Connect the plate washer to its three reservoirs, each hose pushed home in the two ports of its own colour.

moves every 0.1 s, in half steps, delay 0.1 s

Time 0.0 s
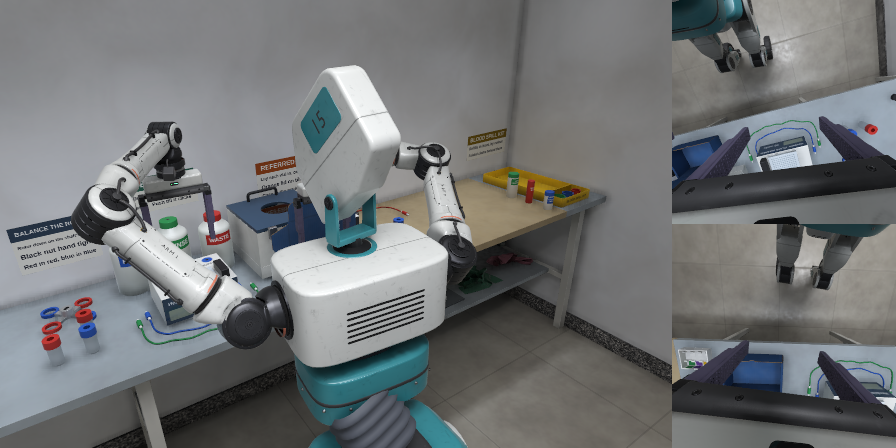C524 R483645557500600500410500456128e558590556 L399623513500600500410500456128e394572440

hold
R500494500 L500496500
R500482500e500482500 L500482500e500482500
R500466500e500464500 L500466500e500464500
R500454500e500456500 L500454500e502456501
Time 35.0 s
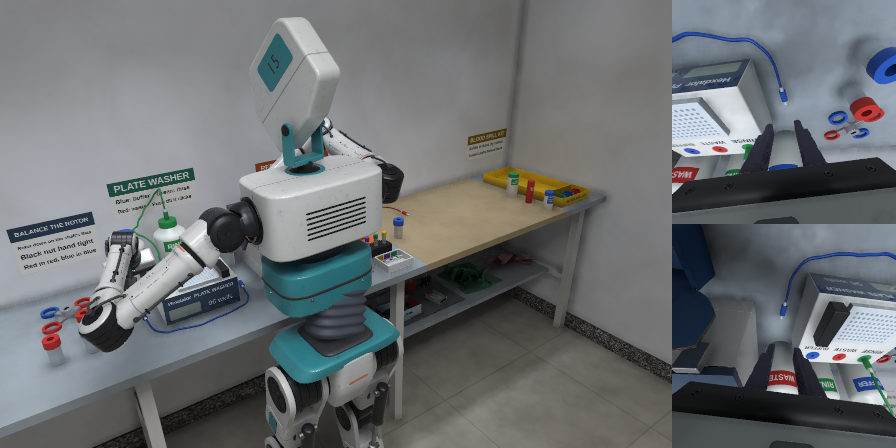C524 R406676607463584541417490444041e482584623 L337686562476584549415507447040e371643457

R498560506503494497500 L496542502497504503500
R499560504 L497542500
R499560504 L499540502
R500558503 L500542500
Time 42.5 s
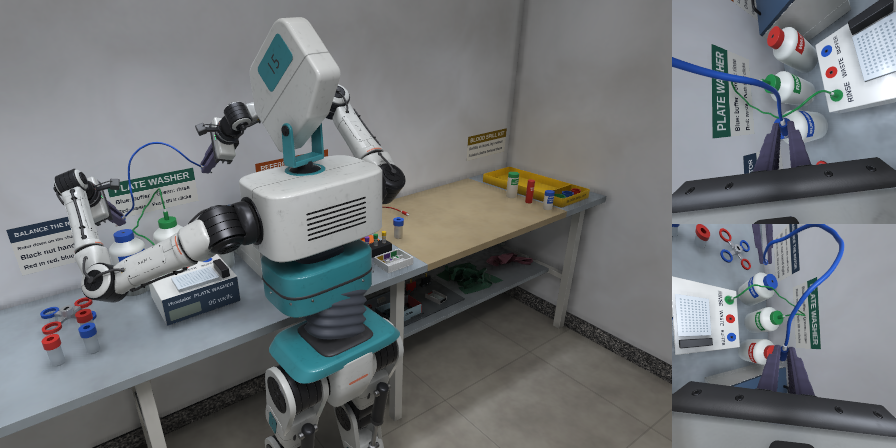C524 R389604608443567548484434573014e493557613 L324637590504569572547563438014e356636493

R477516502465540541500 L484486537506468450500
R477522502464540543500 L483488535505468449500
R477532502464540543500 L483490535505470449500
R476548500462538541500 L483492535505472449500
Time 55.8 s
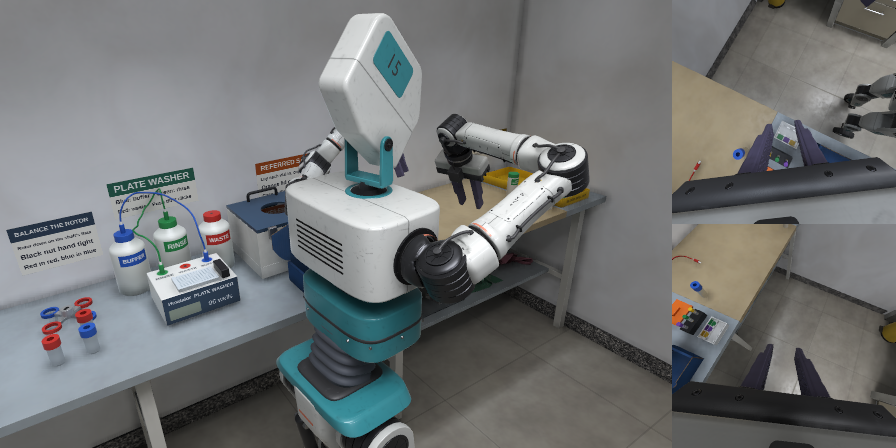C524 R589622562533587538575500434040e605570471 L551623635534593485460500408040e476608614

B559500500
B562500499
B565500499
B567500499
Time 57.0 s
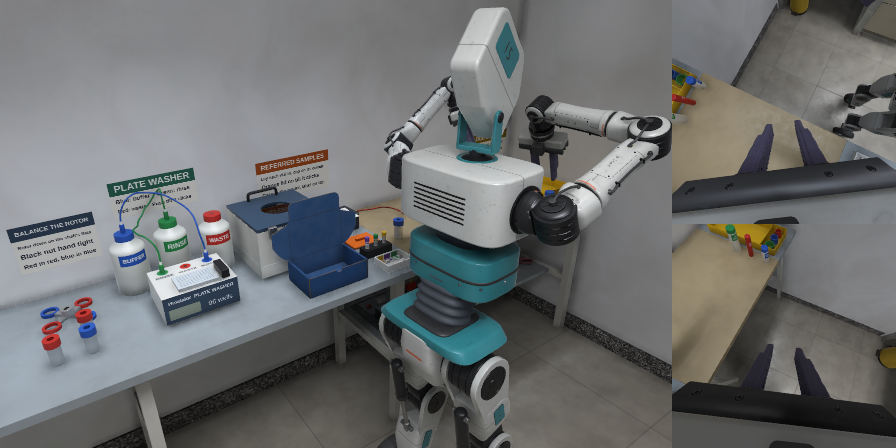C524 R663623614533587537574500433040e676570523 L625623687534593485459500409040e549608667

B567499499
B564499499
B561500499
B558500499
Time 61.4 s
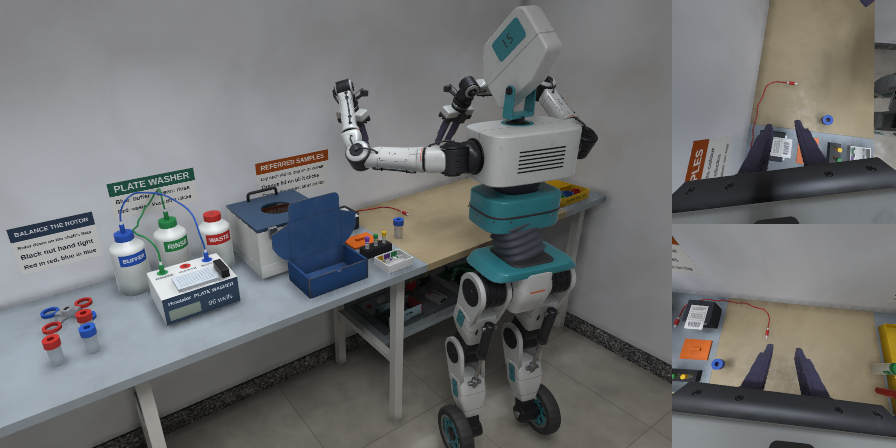C524 R599623730475587543587500550040e691570718 L518623717525593528574500433040e513608643

B506500525
B505500518
R503500500 L502500501 B503500510
hold
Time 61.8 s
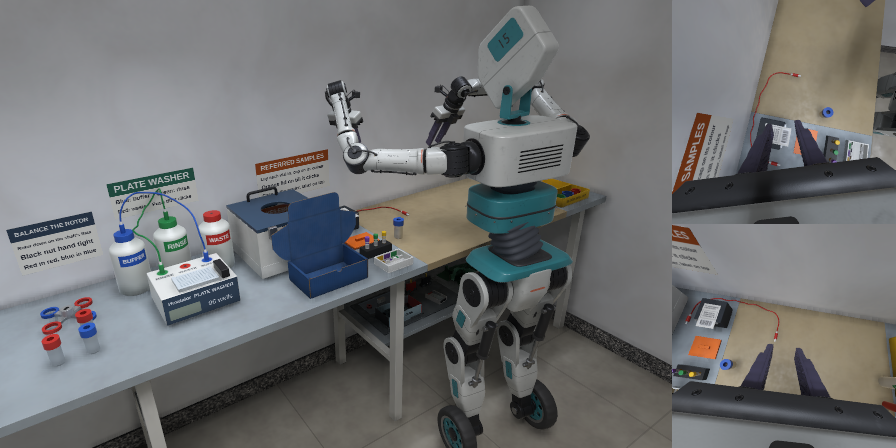C524 R591623729472587541583500556040e682570724 L511623711523593529579500438040e511608635

hold
hold
L500500500
hold
hold
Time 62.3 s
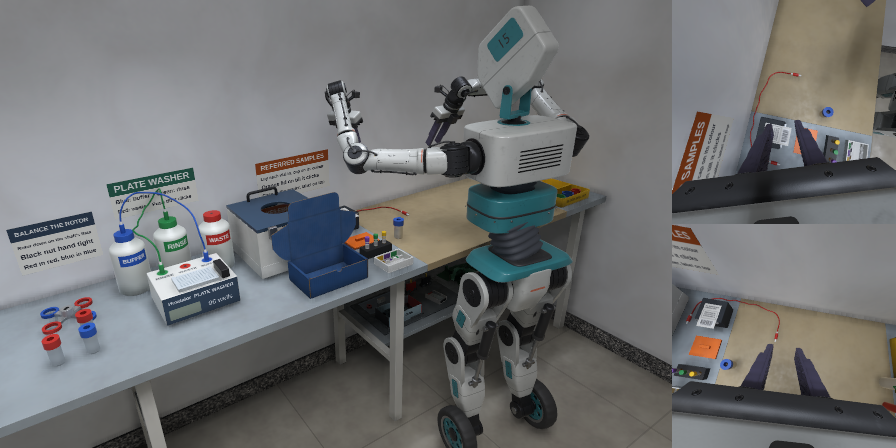C524 R591623729472587541583500556040e681570724 L511623711523593529579500438040e511608635

R480516517498502499500
R457534537497502497500
R448564545497502497500
R448590545496504499500
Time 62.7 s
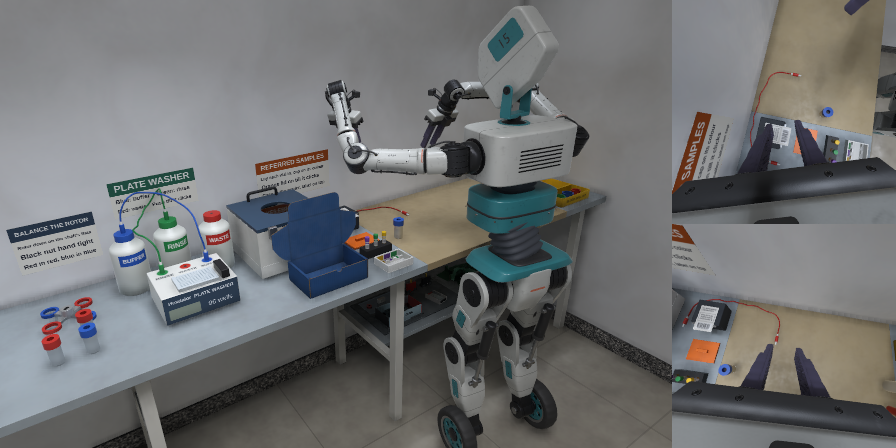C524 R585628734474588540583500555040e677573724 L511623711523593529579500438040e511608635

R451604545496504499500
R454606542497502497500
R456608539498502499500
R459612536498502499500
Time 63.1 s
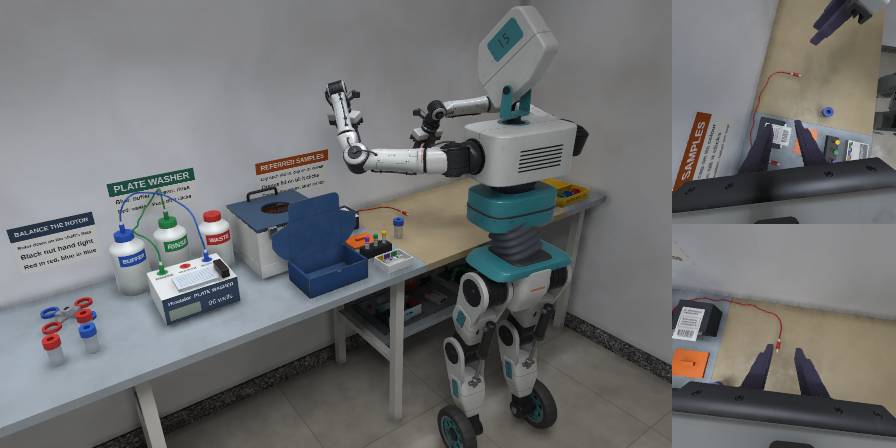C524 R574651744477590537585500553040e666585725 L511623711523593529579500438040e511608635

R467616529498502499500
R473618522
R483616514499502502500
R491610508
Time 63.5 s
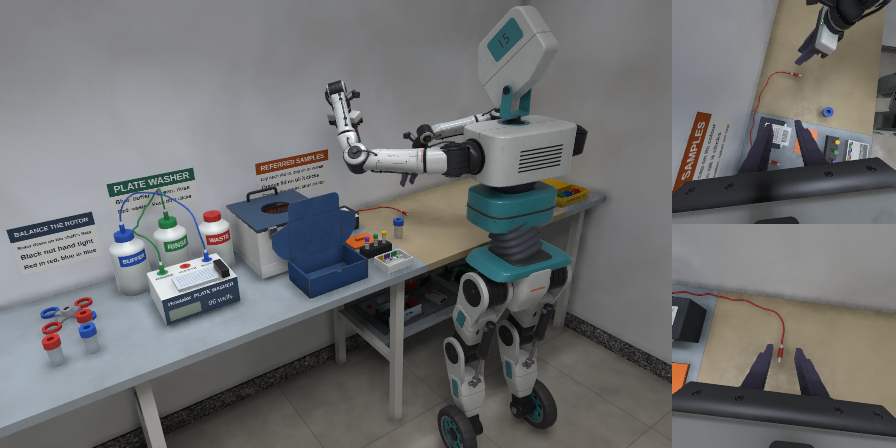C524 R568676750479591536586500551040e657600723 L511623711523593529579500438040e511608635

R496582505502500501500
R499552502
R500528500
R500514500
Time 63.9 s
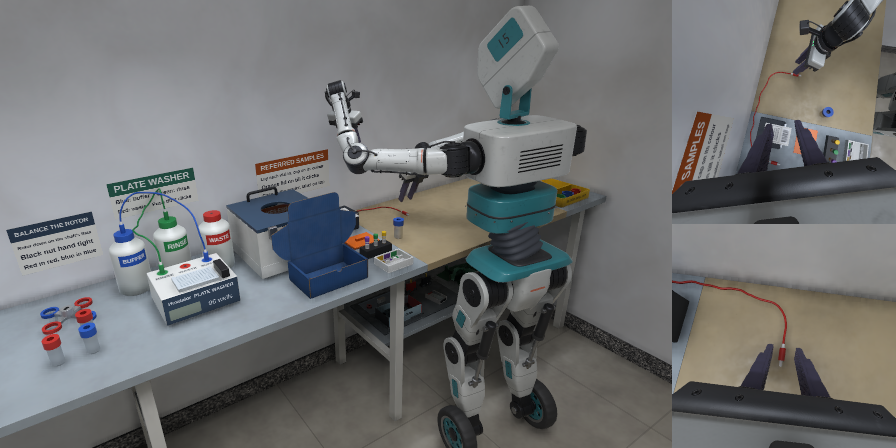C524 R567692750478591536586500551040e654611721 L511623711523593529579500438040e511608635

R500506500
R501504498
hold
hold
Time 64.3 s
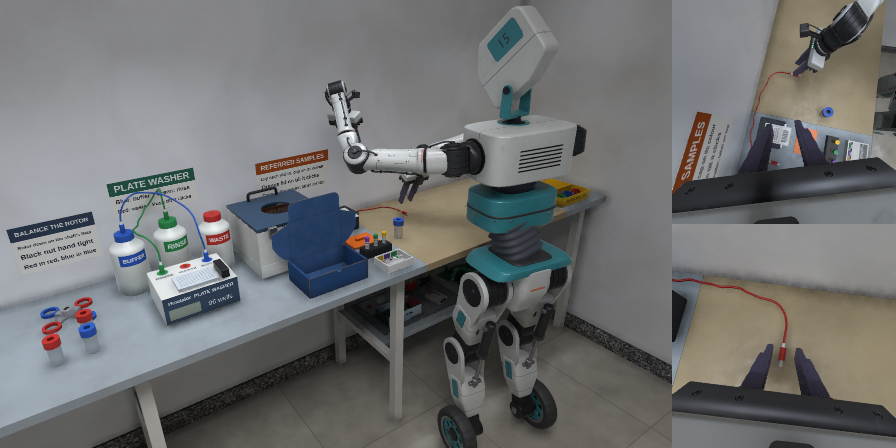C524 R567694750478591536586500551040e654612721 L511623711523593529579500438040e511608635

hold
R500522500500500500489
R500546497
R500556494500498500500
R500554497
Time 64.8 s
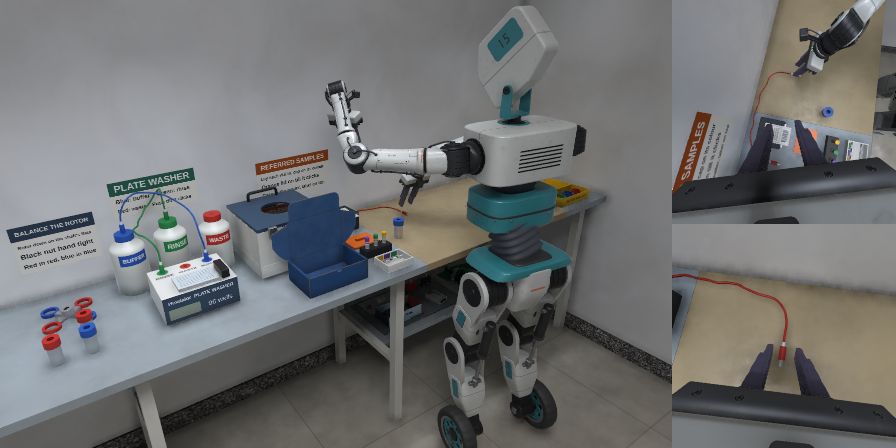C524 R567699750478591536586500551040e653615720 L511623711523593529579500438040e511608635

R501542498
R500528500
R499514502
R500506500
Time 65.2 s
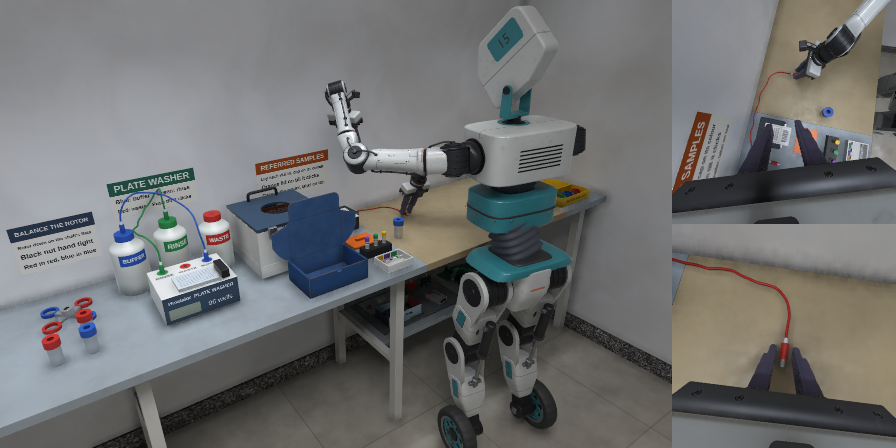C524 R567708750478591536586500552029e652621718 L511623711523593529579500438040e511608635

hold
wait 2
R500500500500500500471
hold
hold
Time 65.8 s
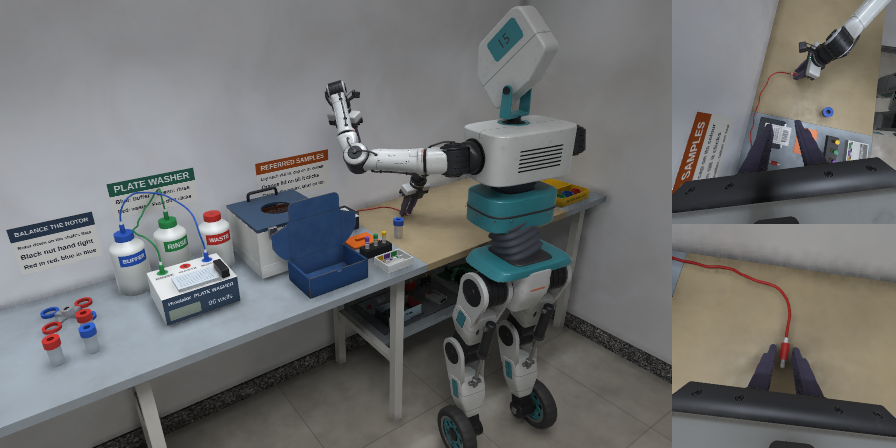C524 R567709750478591536585500552029e652621718 L511623711523593529579500438040e511608635

hold
hold
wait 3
R521480503500492500500
R543460505500484500500e556458545
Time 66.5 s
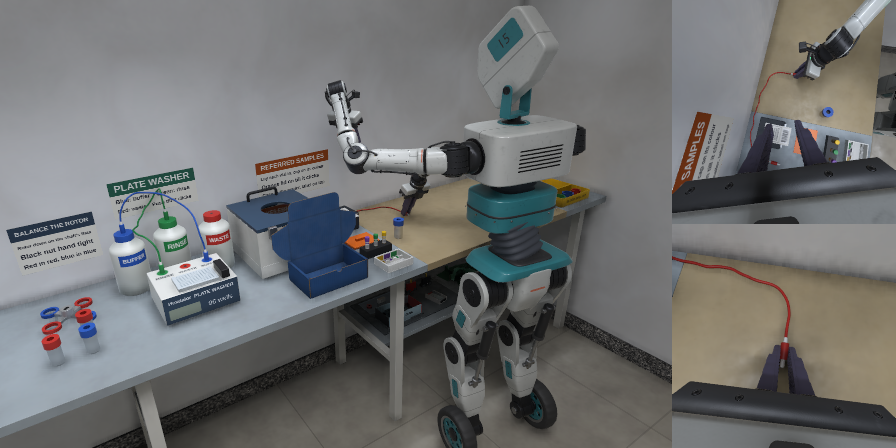C524 R567709750478591536586500552014e652621718 L511623711523593529579500438040e511608635

R563460512498476499500e579456552
R575472511498470499500e593460548
R580480511499468502500e598470542
R582484512500468500500
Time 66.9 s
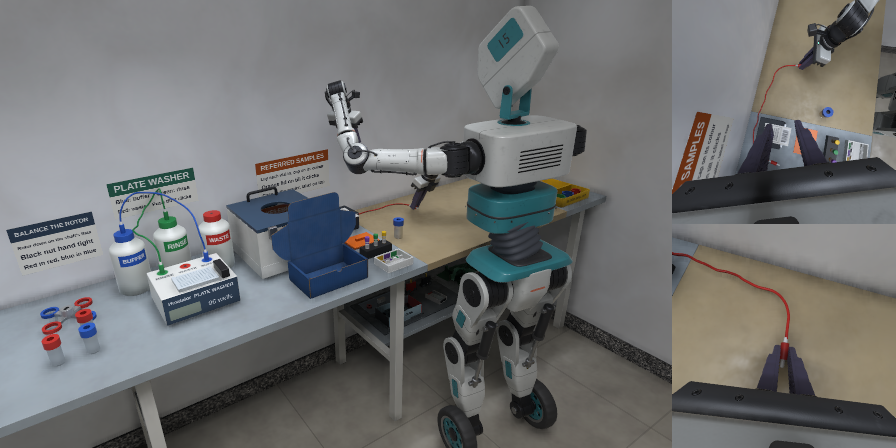C524 R580702751472590532575500566014e668613729 L511623711523593529579500438040e511608635

R585488512498468499500
R585490512498468499500
R585494512498468499500
R585496512500470500500
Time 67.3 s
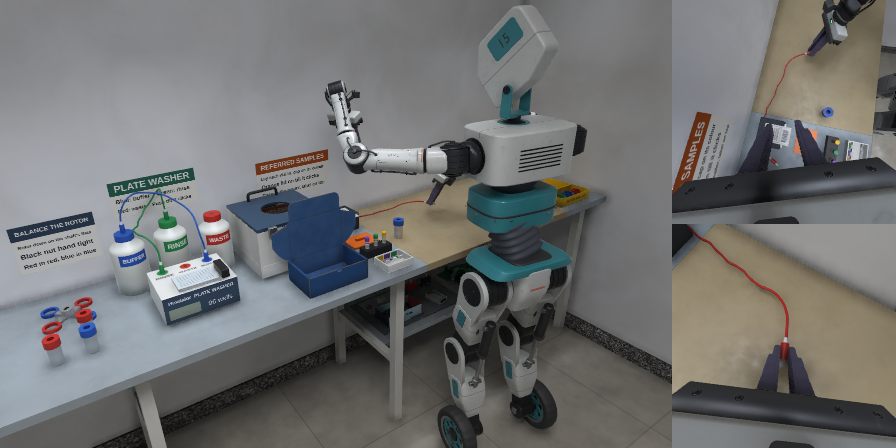C524 R598699754465590524557500582014e691608734 L511623711523593529579500438040e511608635

R584496509500470500500
R587498506498468499500
R587498503498466499500
R585496499500466500500e579494481
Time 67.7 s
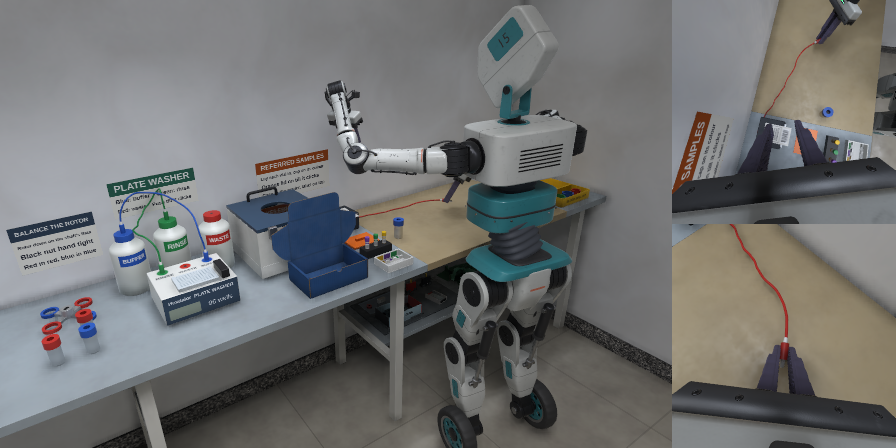C524 R617698756460591515535500594014e712607733 L511623711523593529579500438040e511608635

R585496496501464498500e576494476
R586496492501462498500e572502472
R590500487500464497500e570506468
R607506489500466494500e567504465
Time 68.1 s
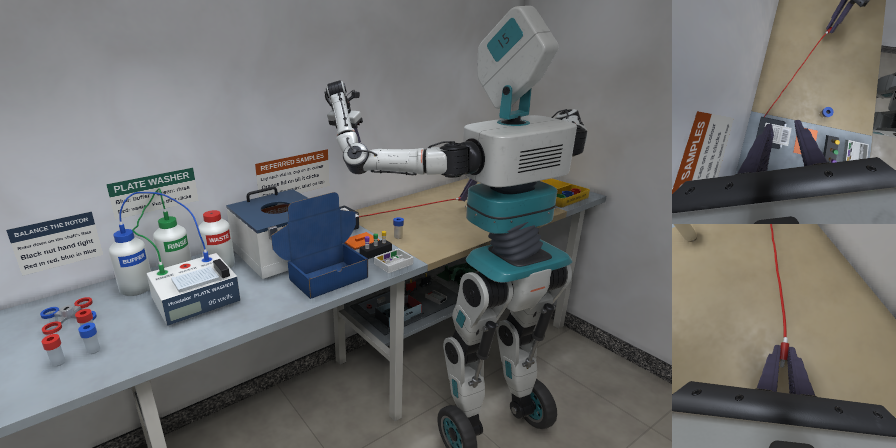C524 R633696755455589504508500600014e729606728 L510623711523593529579500438040e511608635

R628510489499466489500 L507496501
R649514486500466484500 L516494506
R592496476501466496500 L527500518500506503500e502492513
R541500483500478494500 L512510513499506502500e502494504
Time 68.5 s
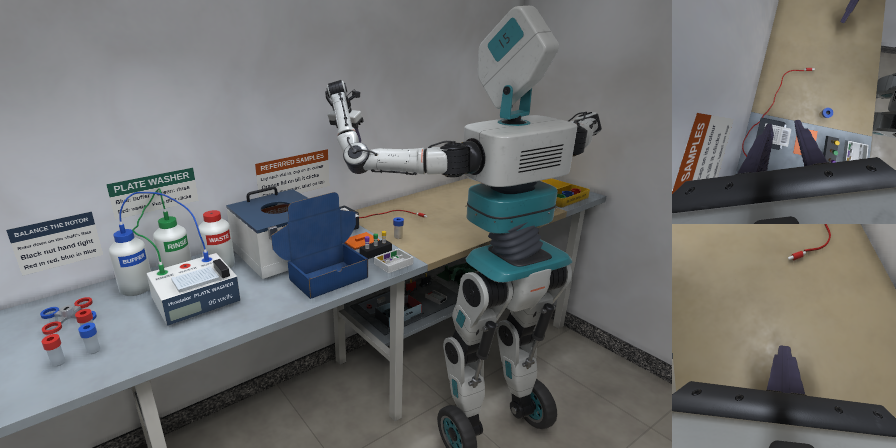C524 R656696751457590492481499598000e744608719 L512623711523593529579500438040e511608636

Le500498500
L500500497
L501498498
R500500500
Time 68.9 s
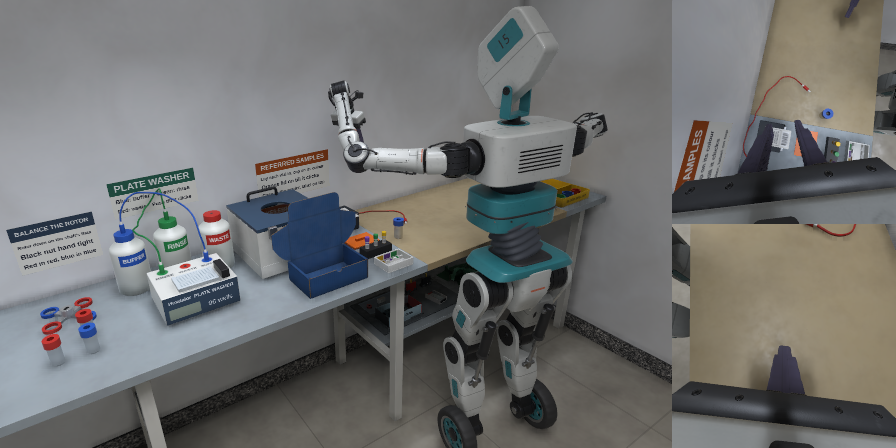C524 R661696749459591488472500596000e746608717 L514624713523593528577500436040e511608636

hold
R489496498500502500540 L500500500
R461484490500506500540
R431474483500516497540
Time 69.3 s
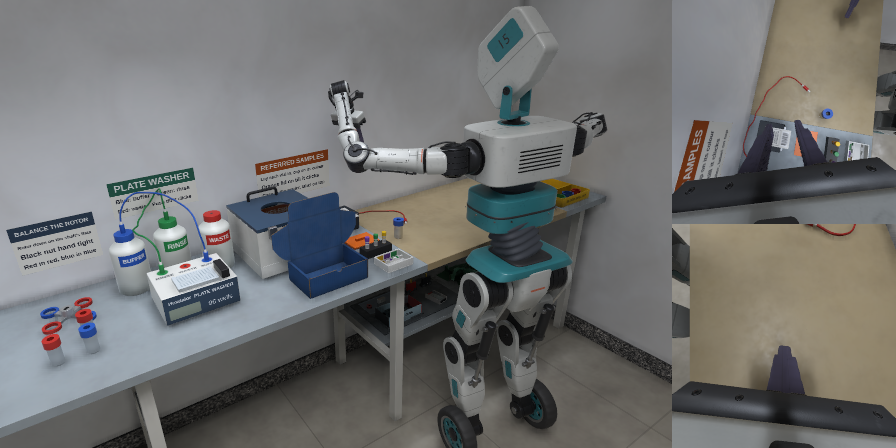C524 R660696749460591488472500596000e746608717 L514624713523593528577500436040e511608636

R406470480499532492540
R392470478498546490540
R389474479497556492519e410464547
R389480479498560493500
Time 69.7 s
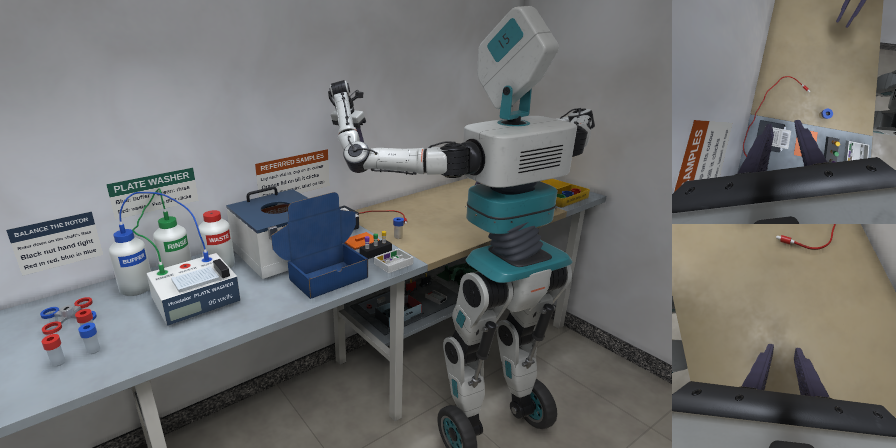C524 R641690745463593497494501600046e734604725 L514624713523593528577500436040e511608636

R388482477500560494500
R386484476500560497500
R383484476500560500500
R385486475502558501500e360488504
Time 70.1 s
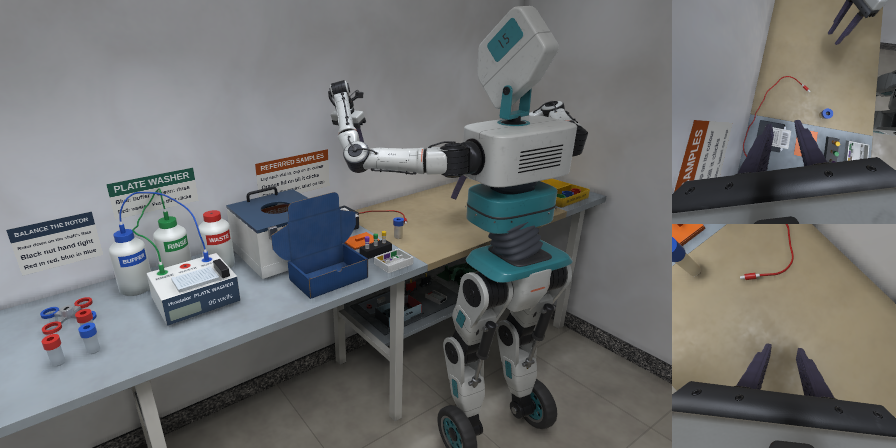C524 R616686740469594512538501592047e708598733 L514624713523593528577500436040e511607636

R385490475503558503500
R383490476505558507500
R383494473505556510500
R387504475505554510500
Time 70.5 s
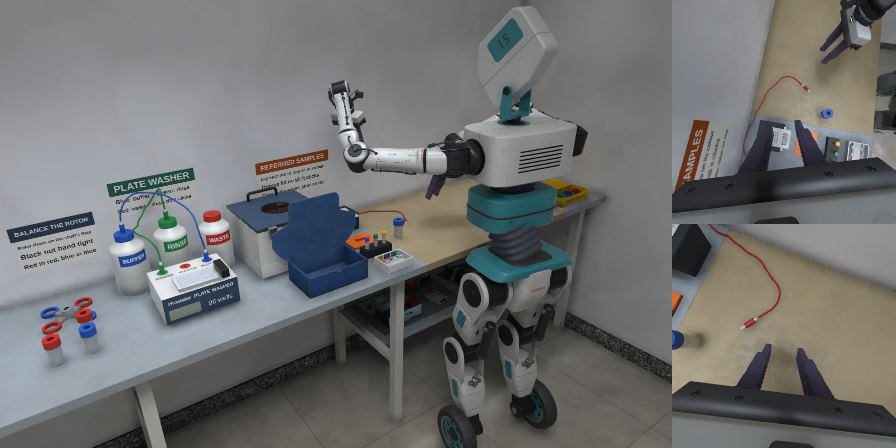C524 R590683734476593526574501567047e677597731 L514624713523593528577500436040e511608636

R398524478506550508500
R418538482506538508500
R454542489503520505500
R486536498
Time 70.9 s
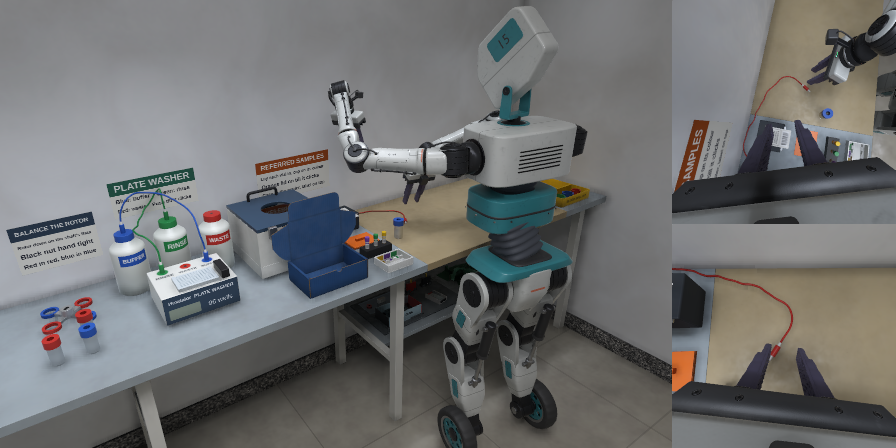C524 R568688729482591537593503536047e651604719 L514624713523593528577500436040e511608636

R499526502
R502514501
R500508500
hold
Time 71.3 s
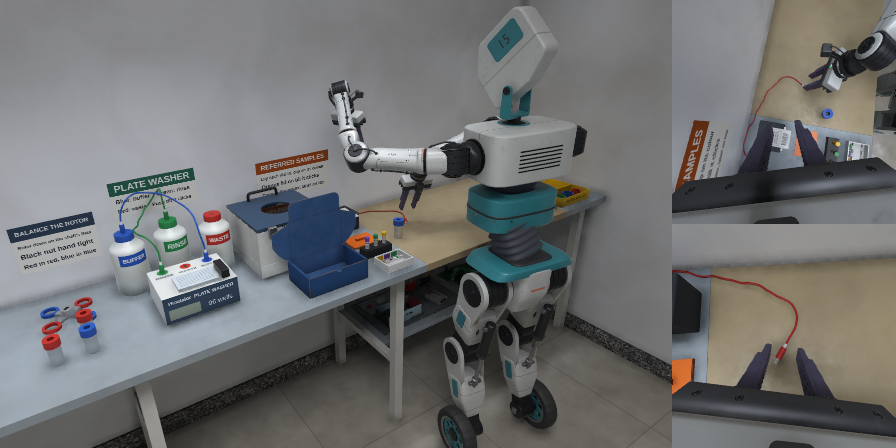C524 R566693729482591538594504534047e648608717 L514624713523593528577500436040e511608636

R502502501
hold
hold
R498524499500502500500e497506495
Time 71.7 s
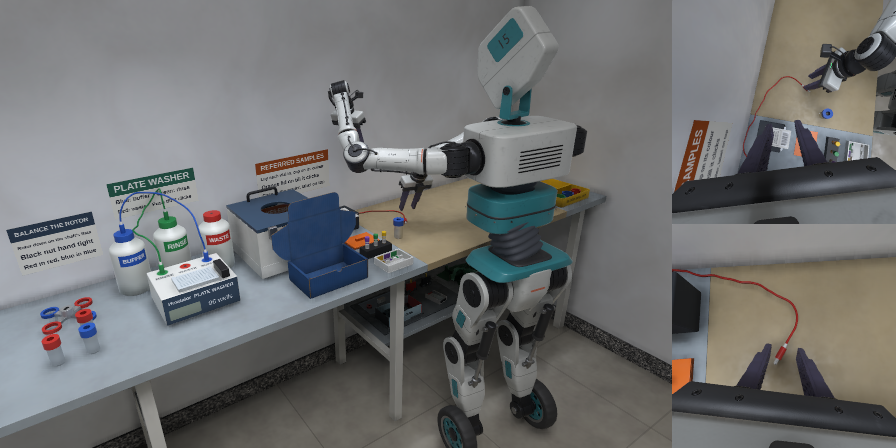C524 R566694729482591538594504534047e648608717 L514624713523593528577500436040e511608636

R500546497
R498556496500502500500
R498554499
R500542500
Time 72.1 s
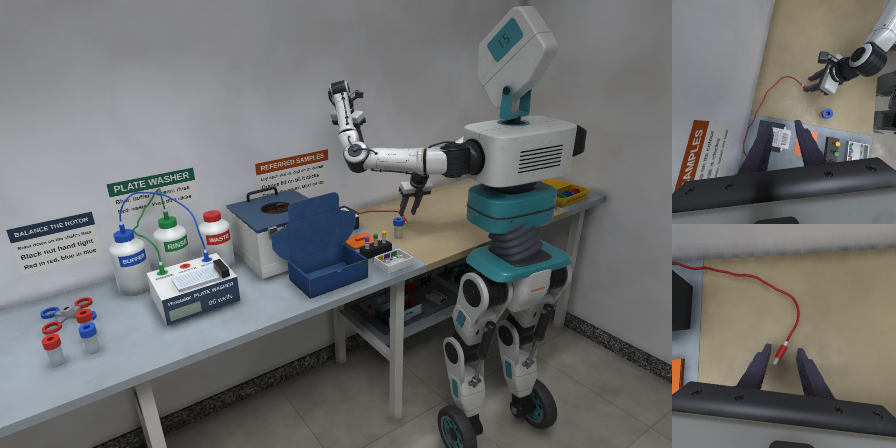C524 R566702728483591538594504533047e646613715 L514624713523593528577500436040e511607636

R500528500
R500514500
hold
hold
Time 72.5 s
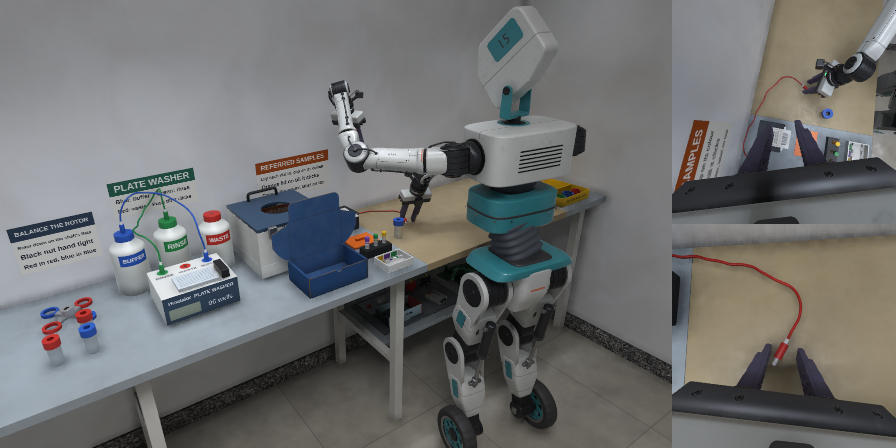C524 R566709728483591539594504533047e645617714 L514624713523593528577500436040e511607636

R500500500500500500460
R500500500500500500460
R500502500500500500460
hold
R500500500500500500460
hold
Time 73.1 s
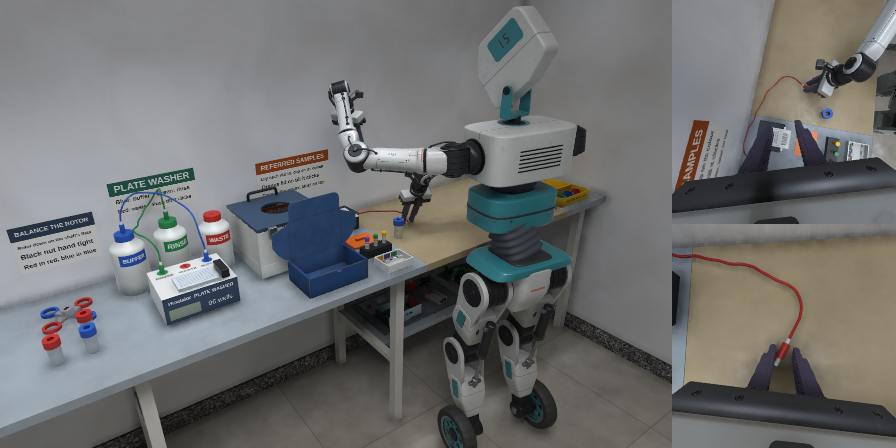C524 R566709728483591539594504533019e645617714 L514624713523593528577500436040e511607636

hold
hold
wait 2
R496470507503498500500
R494440519506494500500
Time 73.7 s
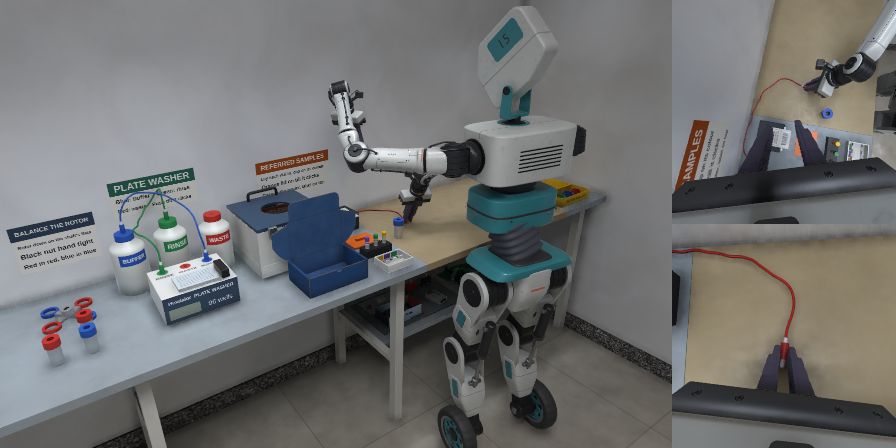C524 R566708729483591539594504533014e645617714 L514624713523593528577500436040e511607636

R490424536510488498500
R485420551517482496500
R482422561520478496500
R481426568521476494500
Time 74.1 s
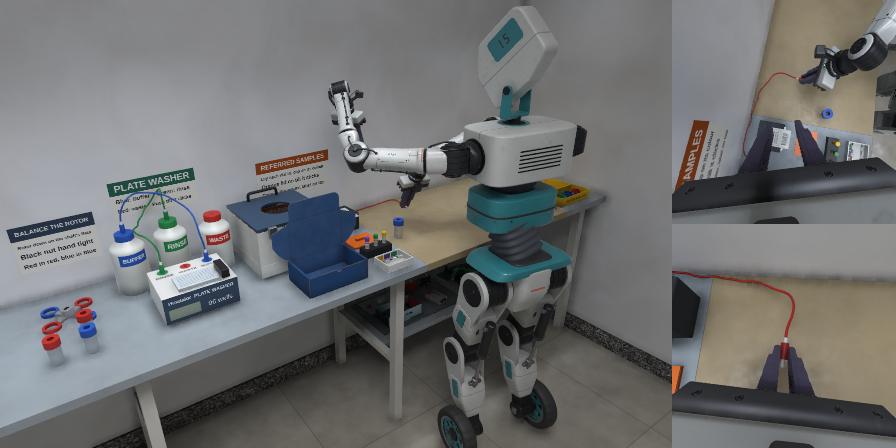C524 R563691737480587545590498543014e647608716 L514624713523593528577500436040e511607636

R480430572521476494500
R479434574522474495500
R479436574524474497500
R479436577525472495500
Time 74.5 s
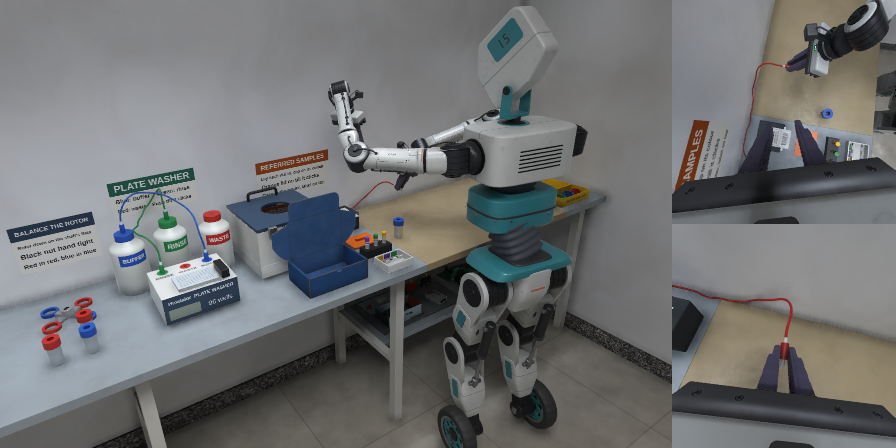C524 R559676753474580554580486558014e648601717 L514624713523593528577500436040e511607636

R480434575526470494500
R480430570526470494500
R481426565528468495500
R482420564531466495500e519468508
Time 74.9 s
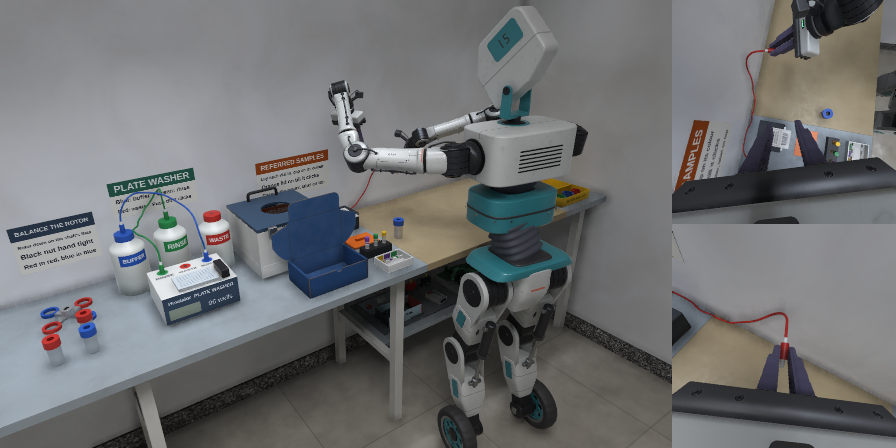C524 R554661769464570562564470571014e650596718 L514624713523593528577500436040e511607636

R483416554532464493500e526460507
R486410544533462492500
R491406529536460492500
R496400517535460493500
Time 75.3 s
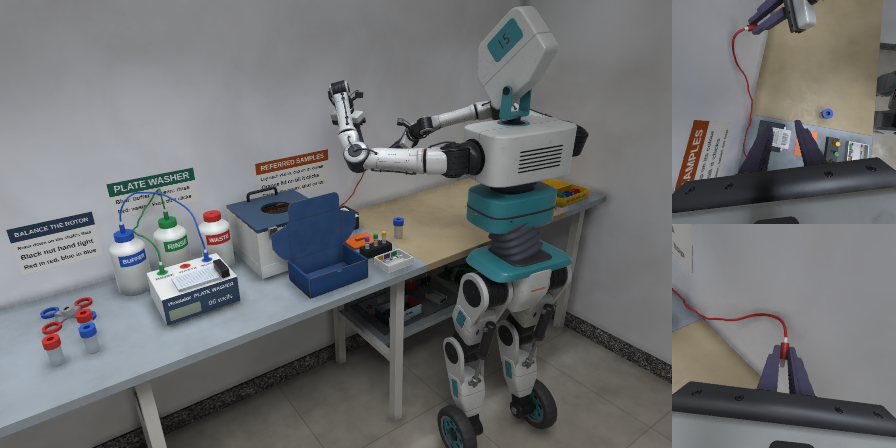C524 R551642781449556566540448575014e656588720 L514624713523593528577500436040e511608636

R496400507529464494500
R497400503526470494500
R499402502521476497500
R499402502515482497500
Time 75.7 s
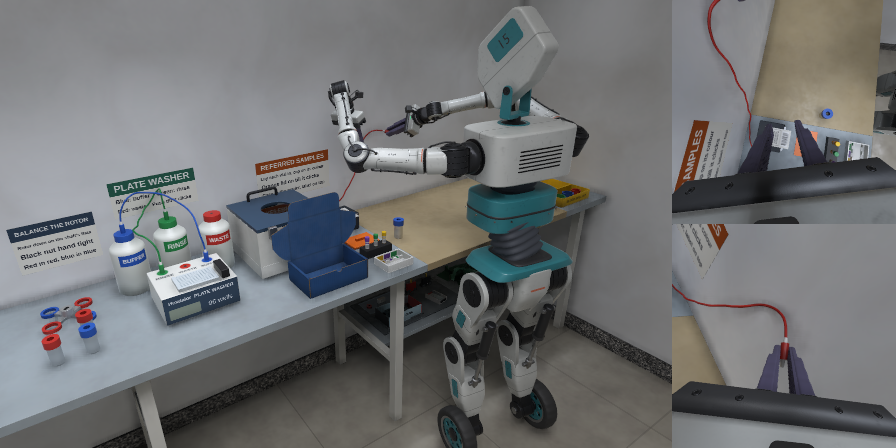C524 R550620782435544562518430569014e665579722 L514624713523593528577500436040e511608636

R499404502510488498500e512462486
R497408500507492498500
R498430499
R500454500
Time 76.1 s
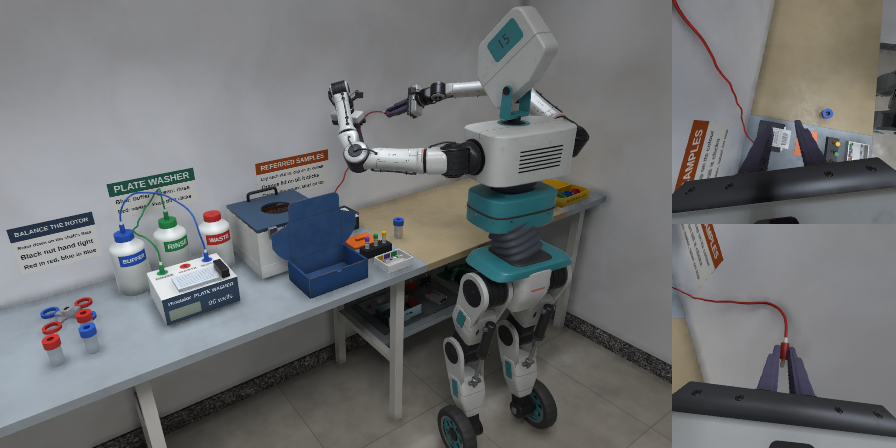C524 R550599782431541559511425565014e669571720 L514624713523593528577500436040e511608636

R499474502502500501500
R499486502
R500494500
R502496501
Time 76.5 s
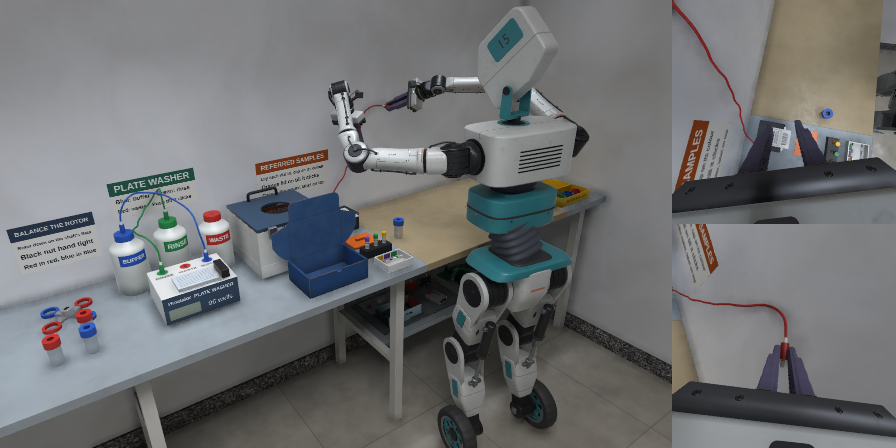C524 R550594782430541559511425565014e668569719 L514624713523593528577500436040e511608636

hold
R500498500
hold
hold
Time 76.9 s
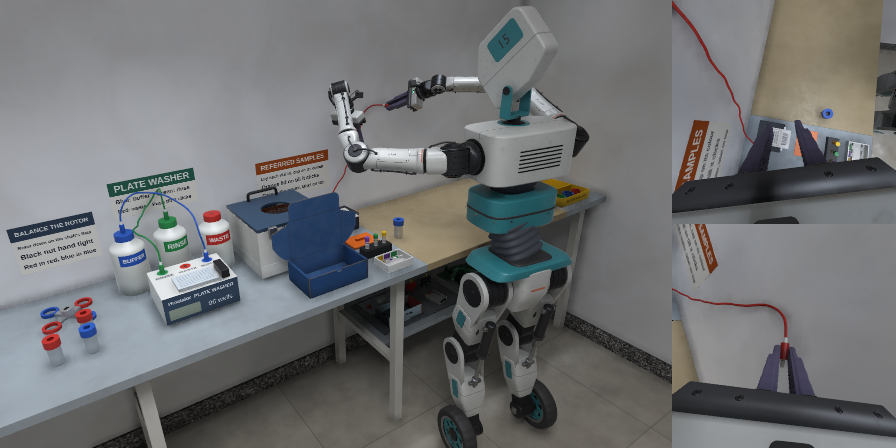C524 R550594782430541559511425565014e669569719 L514624713523593528577500436040e511608636

hold
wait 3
R503476500511496496500
R504450501524494494500
R504436501529492494500
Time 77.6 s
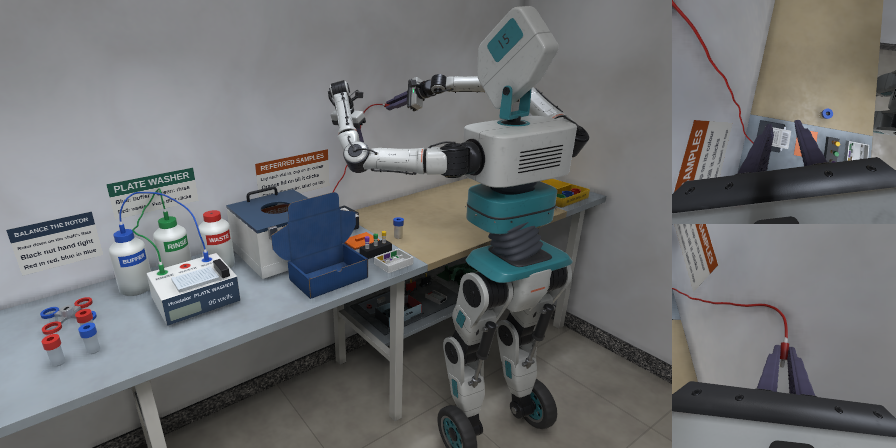C524 R550592782430539560509422562014e669568719 L514624713523593528577500436040e511608636

R504434501531492495500
R506432502531492495500
R504434501531492495500
R504436501528492495500e509478487
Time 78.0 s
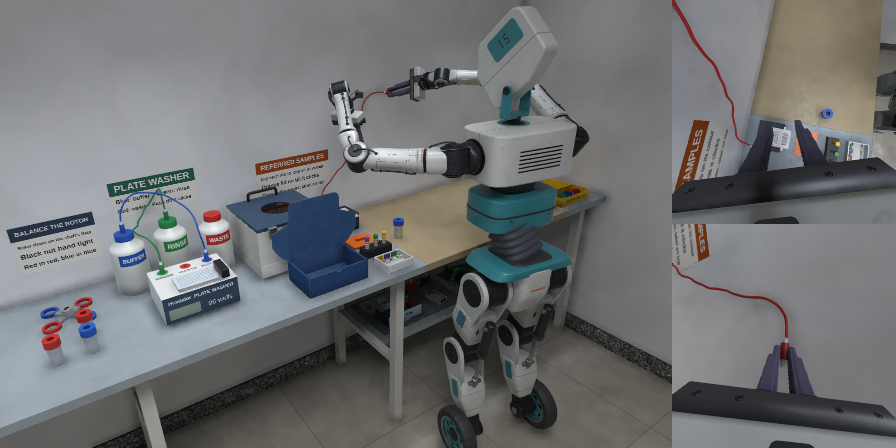C524 R551577783428528563502410543014e671564716 L514624713523593528577500436040e511608636

R504434501525494495500
R504434501521494497500
R503438500518496497500
R504452501513496498500
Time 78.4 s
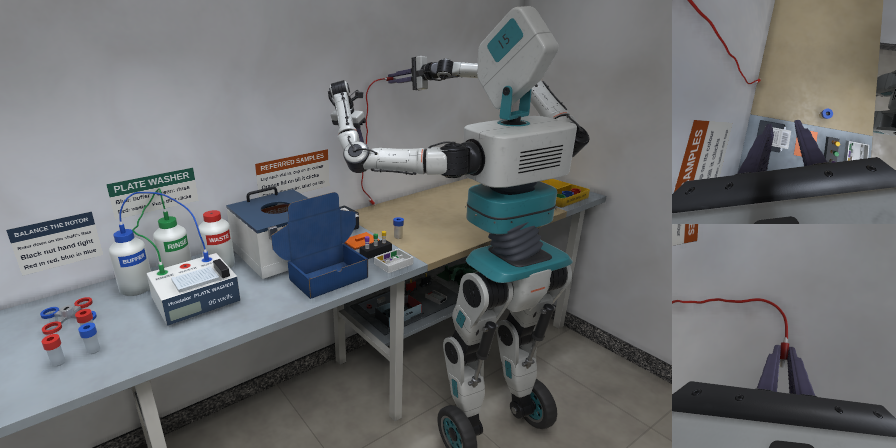C524 R552563783426519564497403525014e673560714 L514624713523593528577500436040e511608636

R503468500508498499500
R502482501
R499490502502500501500
hold
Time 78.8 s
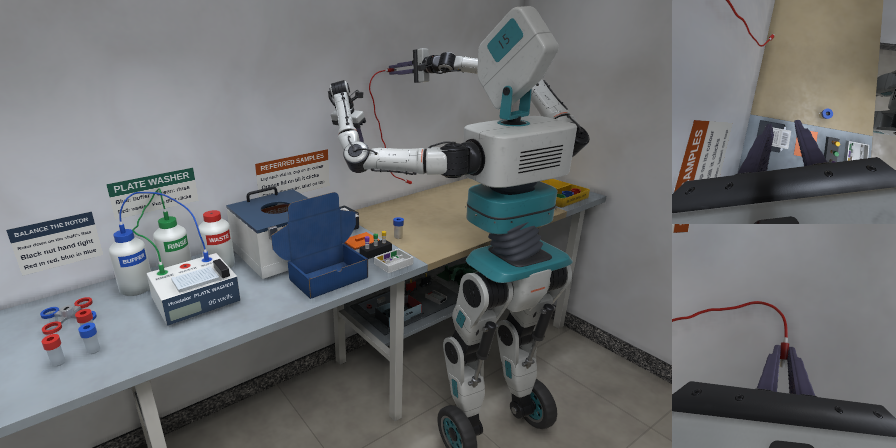C524 R553555783425515564495402518014e673558713 L514624713523593528577500436040e511608636

hold
hold
hold
hold
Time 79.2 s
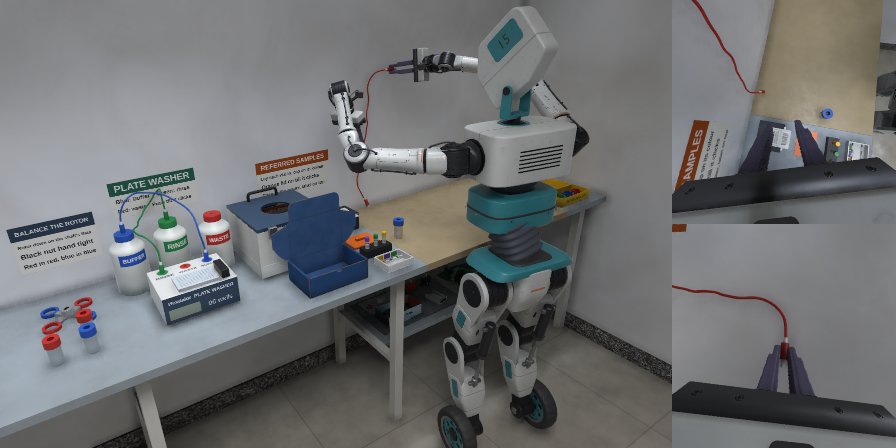C524 R553555783425515564496402517014e673558713 L514624713523593528577500436040e511608636

hold
hold
hold
hold
